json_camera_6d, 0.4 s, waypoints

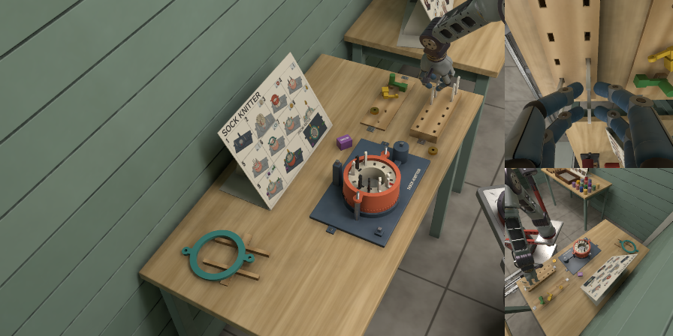R 609 -286 1877, 27 42 87, -85 -32 42, 12, tips 19 -14 147, 18 14 147, -18 14 146, -18 -14 146. Camera 1335, -10 -68 -72
{"arm": {"position": [0.609, -0.286, 1.877], "rotation": [-0.455, 0.849, -0.269, -0.848, -0.320, 0.423], "gripper": 0.012, "thumb": [0.019, -0.014, 0.147], "index": [0.018, 0.014, 0.147], "middle": [-0.018, 0.014, 0.146], "ring": [-0.018, -0.014, 0.146]}}

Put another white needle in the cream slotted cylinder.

{"arm": {"position": [0.609, -0.286, 1.877], "rotation": [-0.464, 0.844, -0.270, -0.843, -0.328, 0.426], "gripper": 0.000, "thumb": [0.019, -0.006, 0.147], "index": [0.018, 0.007, 0.147], "middle": [-0.018, 0.008, 0.147], "ring": [-0.018, -0.009, 0.146]}}
